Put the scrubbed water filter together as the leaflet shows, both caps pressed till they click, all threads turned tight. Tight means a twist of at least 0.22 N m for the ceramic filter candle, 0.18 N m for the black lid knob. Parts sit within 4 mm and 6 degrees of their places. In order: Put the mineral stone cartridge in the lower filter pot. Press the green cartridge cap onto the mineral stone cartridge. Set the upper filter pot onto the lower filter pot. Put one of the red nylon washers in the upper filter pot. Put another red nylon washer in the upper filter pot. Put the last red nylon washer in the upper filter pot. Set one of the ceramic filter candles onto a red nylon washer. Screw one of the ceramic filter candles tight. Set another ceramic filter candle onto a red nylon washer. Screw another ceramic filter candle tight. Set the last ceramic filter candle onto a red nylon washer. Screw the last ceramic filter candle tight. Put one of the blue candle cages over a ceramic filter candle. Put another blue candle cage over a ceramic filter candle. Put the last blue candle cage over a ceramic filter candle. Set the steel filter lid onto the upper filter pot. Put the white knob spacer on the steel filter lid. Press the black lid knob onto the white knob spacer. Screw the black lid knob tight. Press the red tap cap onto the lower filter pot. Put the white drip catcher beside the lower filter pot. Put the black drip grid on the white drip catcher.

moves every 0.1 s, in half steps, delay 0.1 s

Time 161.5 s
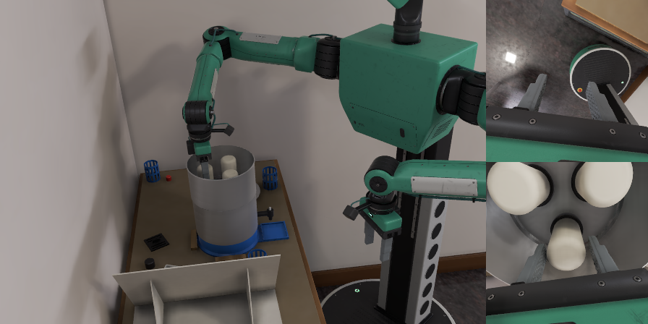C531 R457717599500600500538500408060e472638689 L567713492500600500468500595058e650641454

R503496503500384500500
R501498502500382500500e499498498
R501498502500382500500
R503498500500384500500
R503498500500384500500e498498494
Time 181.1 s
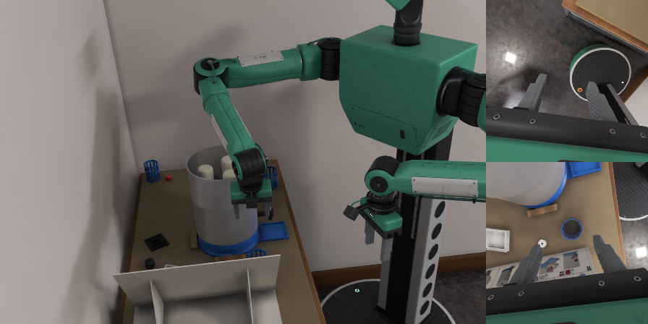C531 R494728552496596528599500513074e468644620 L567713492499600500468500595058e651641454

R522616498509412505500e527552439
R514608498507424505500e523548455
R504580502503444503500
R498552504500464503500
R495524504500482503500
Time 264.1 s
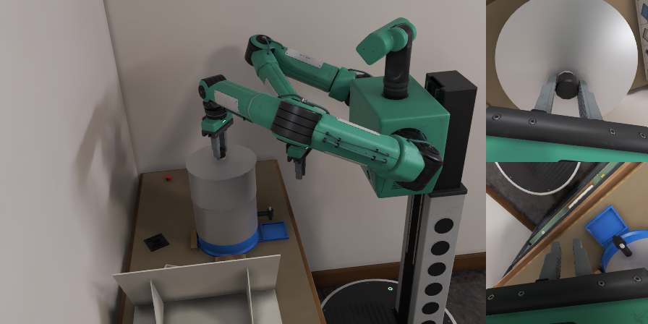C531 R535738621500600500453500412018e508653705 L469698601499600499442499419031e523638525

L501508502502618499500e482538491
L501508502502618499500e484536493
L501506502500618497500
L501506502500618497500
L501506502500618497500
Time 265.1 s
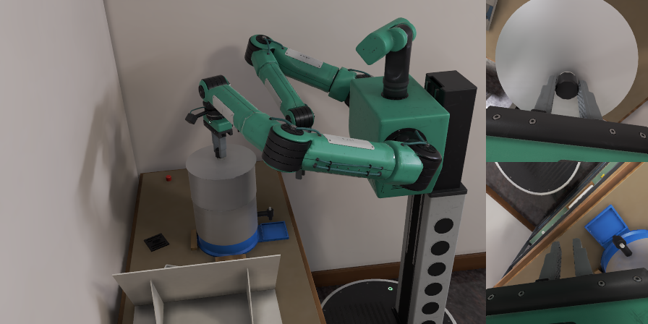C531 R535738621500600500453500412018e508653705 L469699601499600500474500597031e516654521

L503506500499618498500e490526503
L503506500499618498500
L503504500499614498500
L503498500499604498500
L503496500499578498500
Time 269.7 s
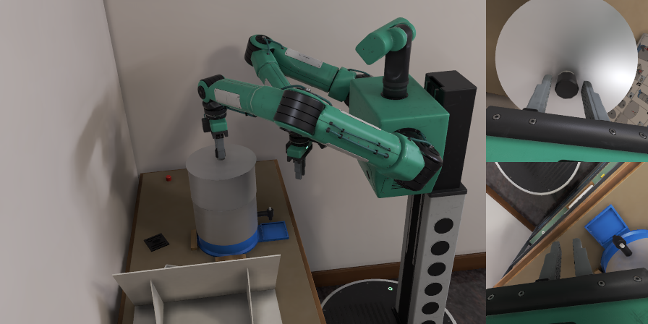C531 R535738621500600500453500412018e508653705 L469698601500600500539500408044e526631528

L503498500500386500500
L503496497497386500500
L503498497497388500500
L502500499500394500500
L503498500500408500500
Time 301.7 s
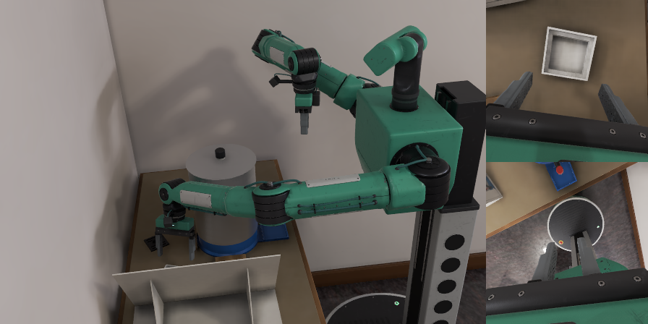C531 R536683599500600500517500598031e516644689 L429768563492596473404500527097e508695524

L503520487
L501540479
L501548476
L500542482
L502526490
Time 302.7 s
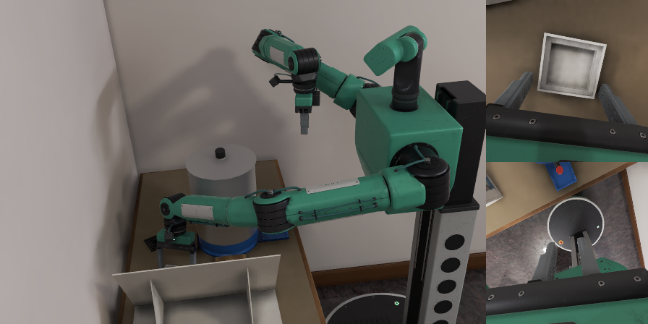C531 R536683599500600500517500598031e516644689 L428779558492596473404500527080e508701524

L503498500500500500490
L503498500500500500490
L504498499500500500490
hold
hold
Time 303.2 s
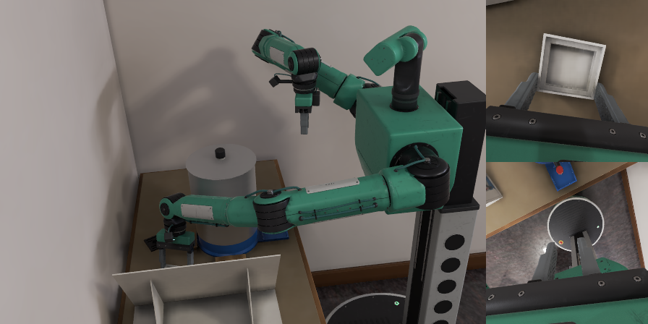C531 R536683599500600500517500598031e516644688 L428779558492596473404500527079e508701524

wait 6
L502498496
hold
hold
hold
L502476496
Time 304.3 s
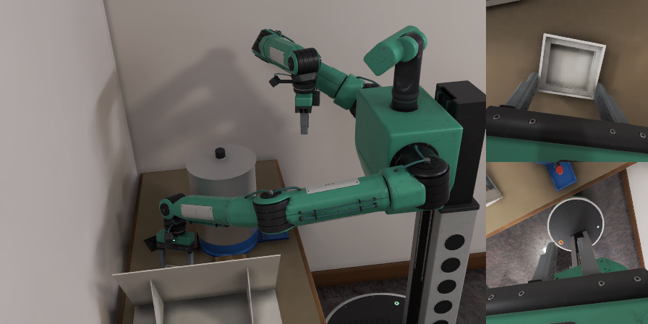C531 R536683599500600500517500598031e516644689 L428779558492596473404500527079e508701524

L499452493
L486424477500504500500
L476406458500510500500
L473396442500516500500
L481396433500520500500
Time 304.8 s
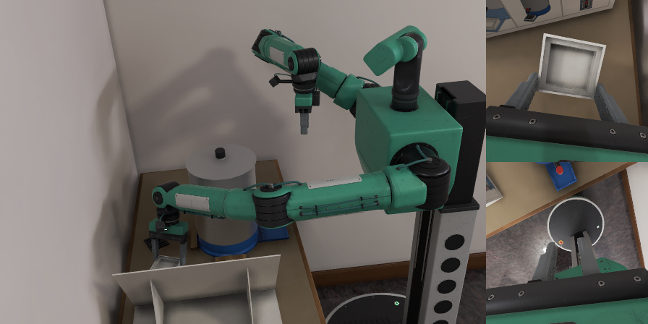C531 R536683600500600500517500598031e516644688 L424762552491596473405500532079e508693519

L502402431500524500500e509438433
L529412435500526500500
L566430448500526500500
L599448462502528499500
L617468478500528497500
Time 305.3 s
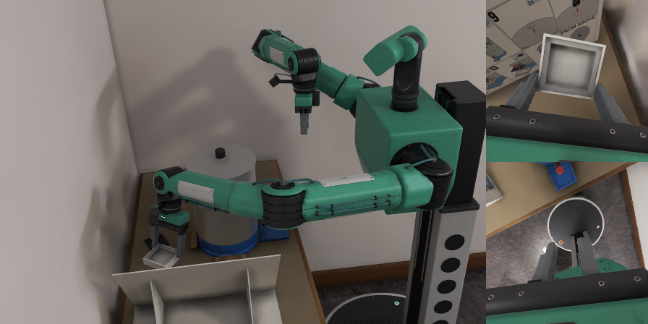C531 R536683599500600500517500598031e516644689 L434739535484596477417499555079e516674490

L624484490499530498500
L628498503499530498500
L627508512500530497500
L625516519500530497500
L623524526502530499500e529502460
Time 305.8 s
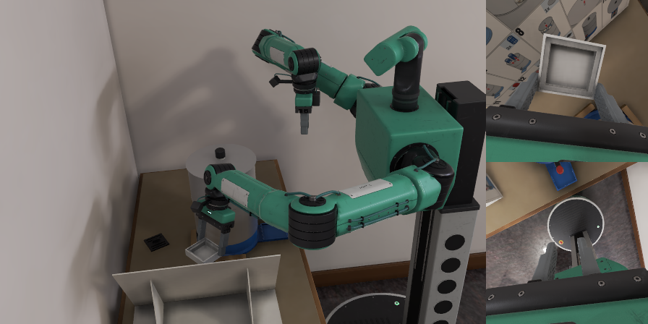C531 R536683599500600500517500598031e516644689 L467739536478596481435500576079e528671468

L619534534500530500500e520504473
L617540541499530498500
L611548546500530497500
L606554550502530499500
L603558552502528499500
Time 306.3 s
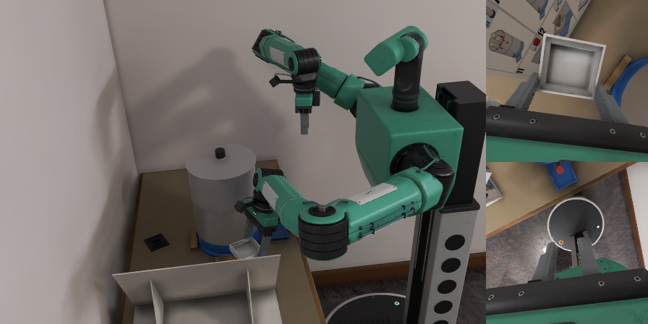C531 R536683599500600500517500598031e516644689 L493749545474596487456500590079e531673464

L602558553500526500500e470530533
L597556555500524500500
L589552551500520500500
L570542538502514499500
L549528524502510499500
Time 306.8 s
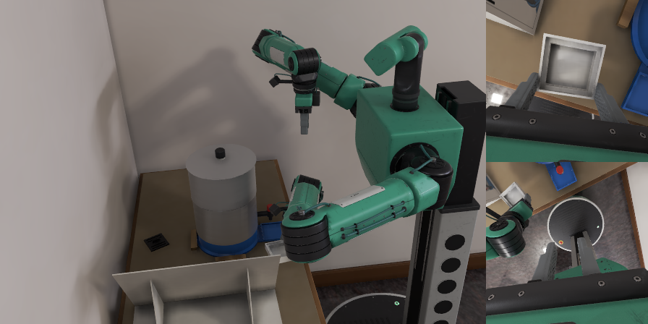C531 R536683599500600500517500598031e516644689 L519765559472596493477500597079e522684475

L526512512
L509502505500502500500
hold
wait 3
L500500500
L500500503
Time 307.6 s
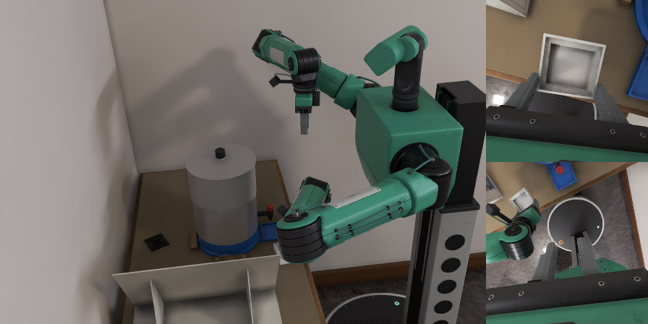C531 R536683599500600500517500598031e516644689 L522767561472596494480500598079e521686477

hold
hold
hold
B500499505
L502498499 B499493517
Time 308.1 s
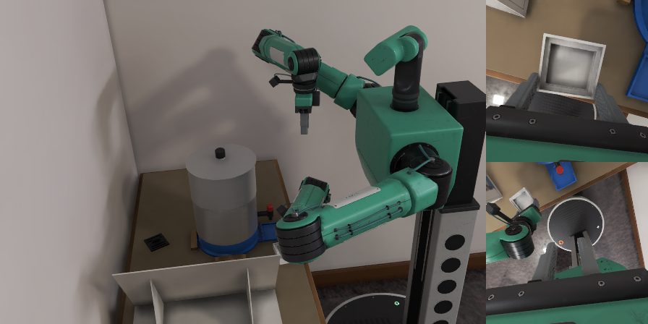C531 R536683599500600500517500598031e516644689 L522767561472596494480500598079e520686478

B498485533
B497478548
B497474559
L503498503 B497471566
B497471566
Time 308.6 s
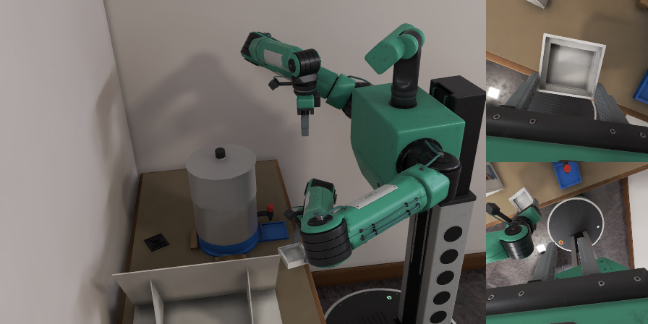C531 R536683596500600500501500600031e500644679 L528767556473596490464500593079e543686473

B497474561
B497479551
B498484537
B499492519
hold
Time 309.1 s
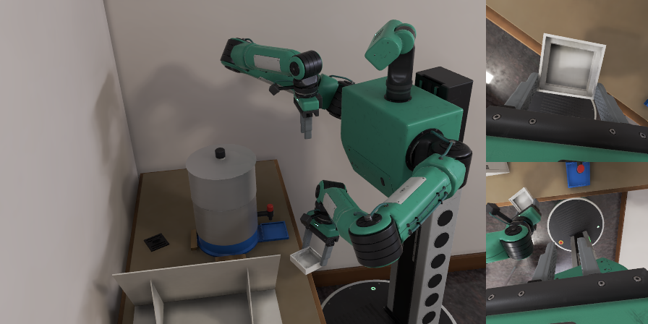C531 R537683592500600500484500599031e488644669 L536767551476596485448500586079e562686472

hold
hold
hold
hold
hold
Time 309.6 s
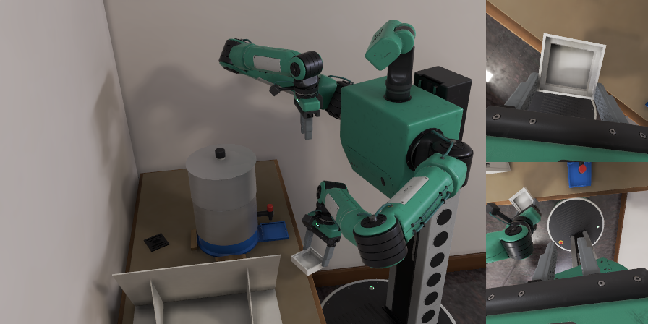C531 R537683591500600500483500598031e487644669 L537767551476596485448500585079e563686472

hold
L499500524500506500500
L494502552500512500500
L488504588500524500500
L481506617500534500500
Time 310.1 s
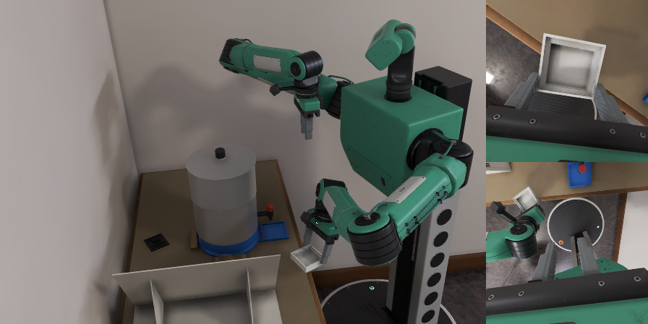C531 R537683591500600500483500599031e487644669 L536768558475596486453500588079e555688480

L475508633501542502500
L471512631501542502500
L465518615501538502500
L458524597501530502500
L452518576501518502500
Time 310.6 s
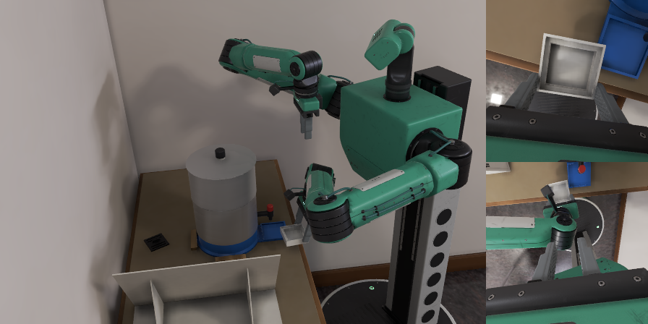C531 R537683592500600500483500599031e487644669 L527772590472596496487501599079e537693506

L446508560
L447500546
L457498536
L477498522
hold
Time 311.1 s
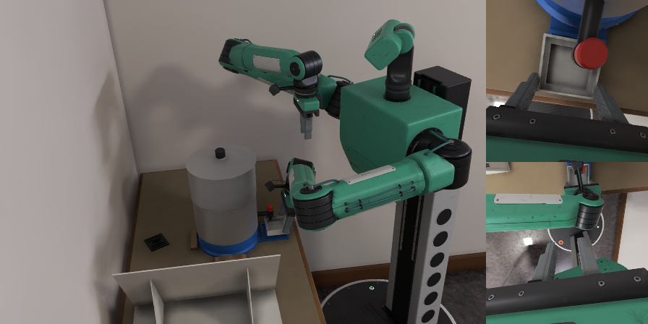C531 R536683592500600500483500599031e487644669 L515774604472596497492501600079e533694517

L502498499
L503498497500500500500
L502500499
L503508497
L503520495500502500500
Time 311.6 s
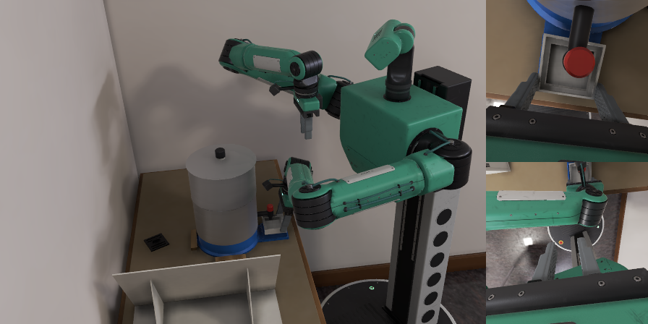C531 R537683592500600500483500599031e487644669 L514774605472596497492500600079e533695518

L505524496
L503522497
L502512499
hold
hold
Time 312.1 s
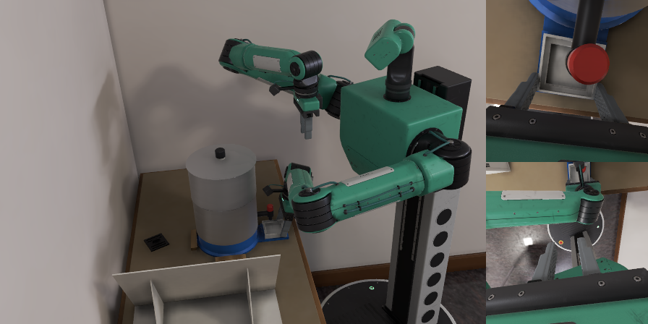C531 R537683592500600500483500599031e487644669 L514779604472596497492501600079e533697518

hold
L503502500502500499513
hold
hold
L502496499501500502500
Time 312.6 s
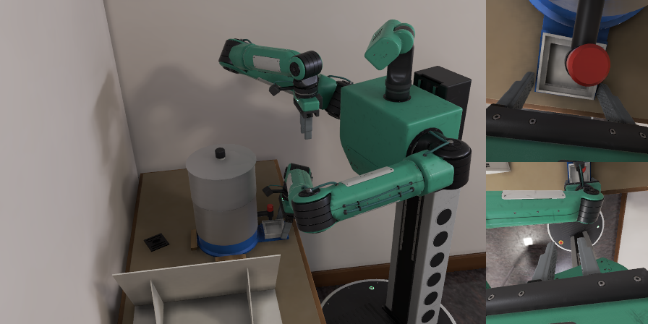C531 R536683592500600500483500599031e487644669 L514779604472596497492501600092e533697518

hold
hold
hold
L518482500
L536464499
L547454487500500497500
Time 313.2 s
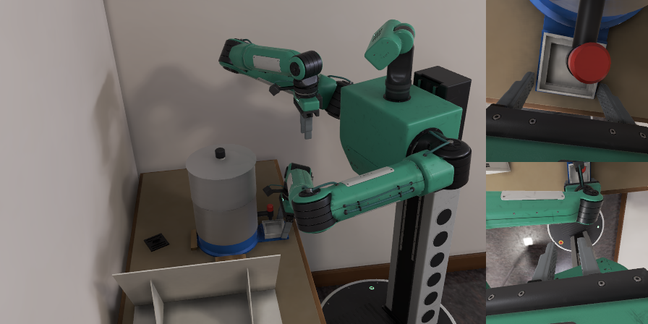C531 R536683592500600500483500599031e487644669 L515778604472596498492500600092e533697517

L550452466501500494500
L551452429500500490500
L548456398500500487500
L541464377500500484500
L536474371502500483500
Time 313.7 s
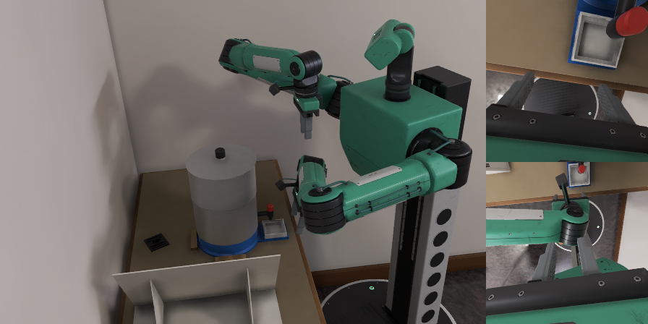C531 R536683592500600500483500599031e487644669 L529765588479598498493500600092e543687496

L531478368500500482500
L528480368500498482500
L525480370502498483500e613476398
L527482379500500484500e610478414
L522484404498500488500e590482436
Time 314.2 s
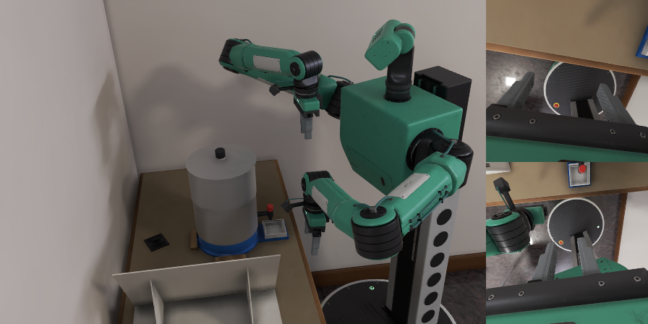C531 R537683592500600500483500599031e487644669 L536759553495600500492499600092e571680466

L515490433499500493500e565492459
L506496466e533496480
L502498490
hold
hold
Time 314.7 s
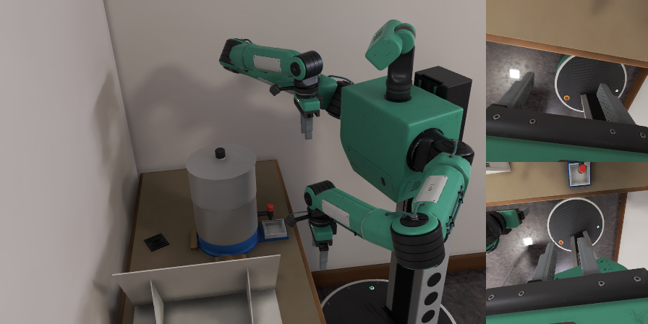C531 R537683592500600500483500599031e487644669 L539757541499600500492500600092e580679461

hold
hold
B500500505
B500500518
B500500535
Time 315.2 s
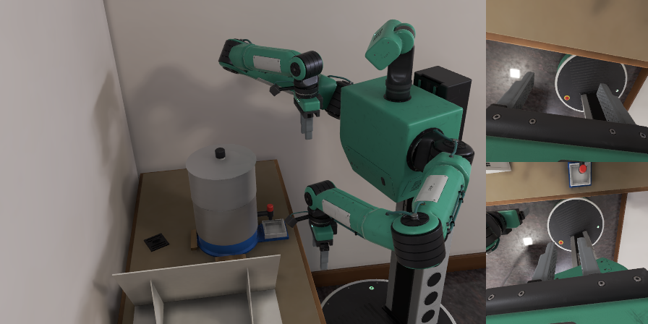C531 R537683590500600500481500598031e486644666 L540757540499600500490500599092e583679460

B500500550
B500500559
B500500562
B500500559
B500500549
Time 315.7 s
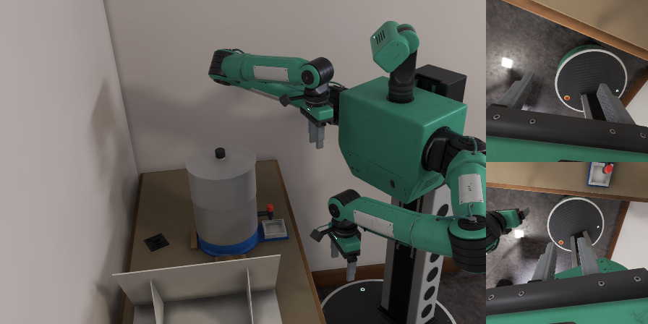C531 R544683573500600500461500592031e478644637 L557757525499600500470500595092e615679456

B500500534
L500498503 B500500515
hold
hold
hold
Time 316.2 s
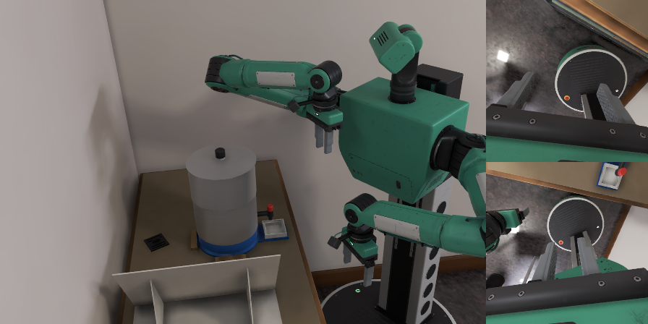C531 R546683569500600500455500589031e477644629 L562757521499600500464500593092e625679456

hold
hold
R481498503
R454498504500500500493
R421496508
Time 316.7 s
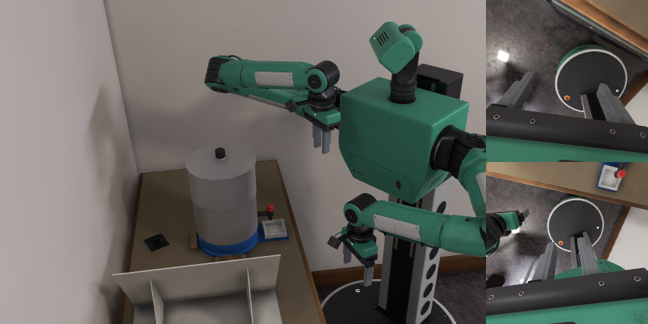C531 R542683569500600500455500590024e475646632 L562757521499600500464500593092e624679456

R394498510e475536570
R380500512e483520587
R378502516e488522583
R378504516e494516578
R376510517e496518571
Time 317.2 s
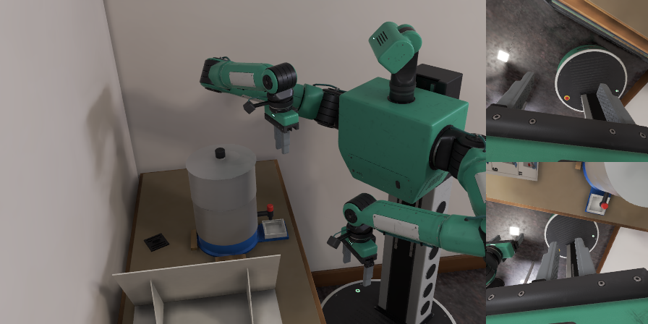C531 R511684572501600500455500589024e471653653 L562757521499600500464500593092e624679456

R376514520e496526561
R379520523e494534549
R380522524
R380524524
R381528526
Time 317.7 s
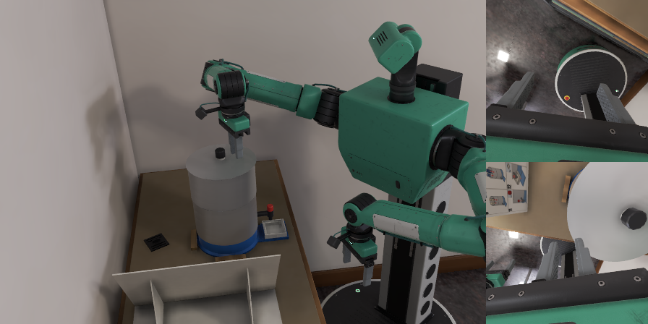C531 R478689577501600500455501589024e469661666 L562757521499600500464500593092e624679456

R381530526500500503500
R381532526498498504500e499522521
R384536526498498507500
R384538526496498508500
R385542525496498508500
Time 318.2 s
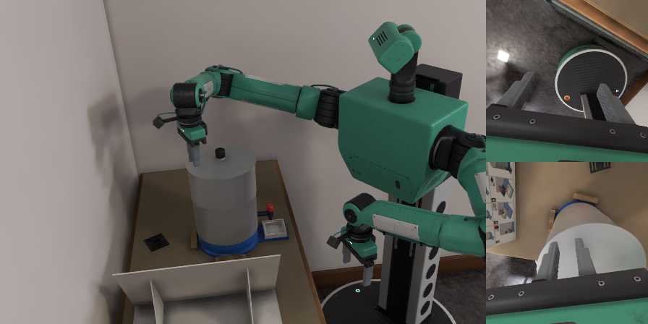C531 R446699584498600498454501589024e469668673 L562757521499600500464500593092e624679456

R387548526496498508500
R391554528496498508500
R396560529496498508500
R402568526496498508500e496522495
R414582525496498508500e494532492
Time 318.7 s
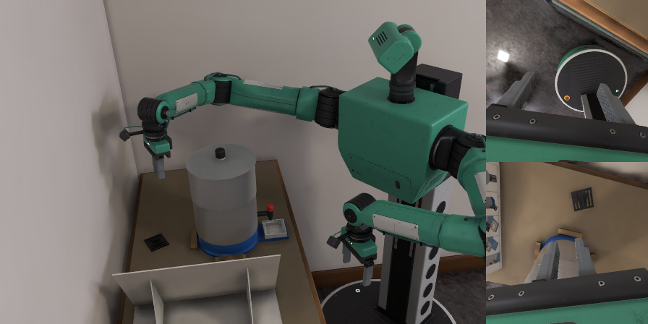C531 R417714591493600495453501588024e468675674 L562757521499600499464500593092e624679456

R427592524498496510500
R450606524498496510500
R468614521496498508500
R488620517496498508500
R504620515496498508500
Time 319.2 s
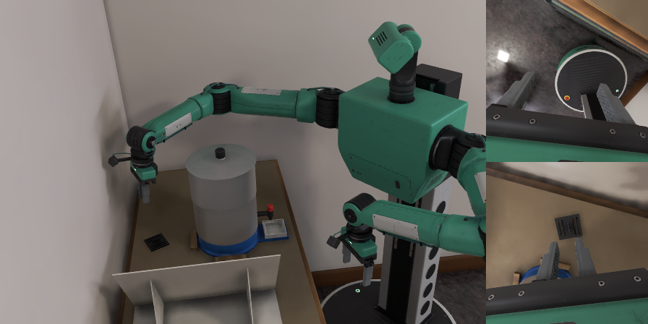C531 R404743598487599492450500587024e468686676 L562757521499600500464500593092e624679456

R519616510497498505500
R528608508497498505500
R525582505
R520554502
R511526501498500501500
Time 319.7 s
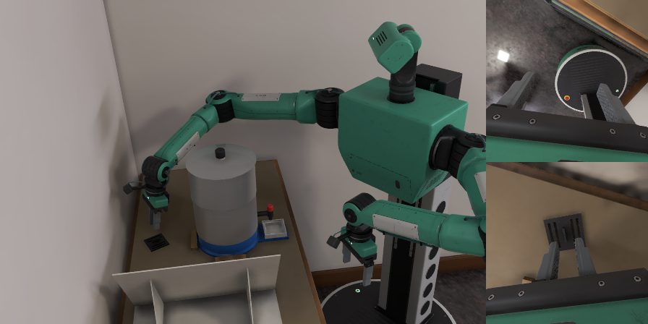C531 R409769600484598490449500586024e470695681 L562757521499600500464500593092e624679456

hold
hold
hold
hold
R503496497
R503496495
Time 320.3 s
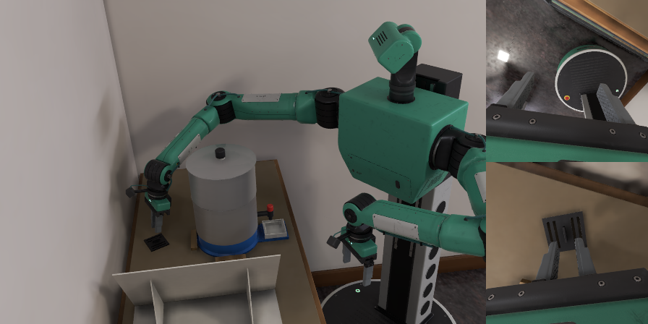C531 R409770600483598490449500586024e470695681 L562757521499600500464500593092e624679456

R503494495
hold
hold
hold
R500520497
R497542497e495510481
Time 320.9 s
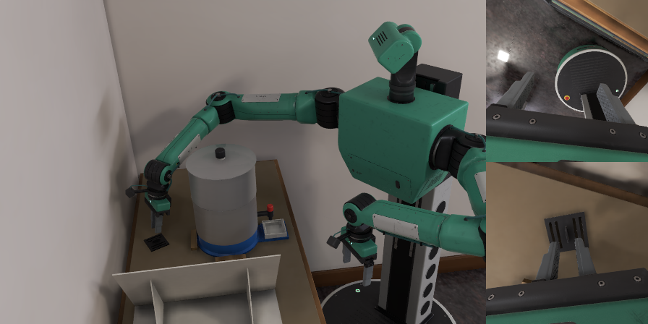C531 R409770599483598490449500586024e470696680 L562757521499600499464500593092e624679456

R496552495
R496542495
R500524497
R500506500
hold
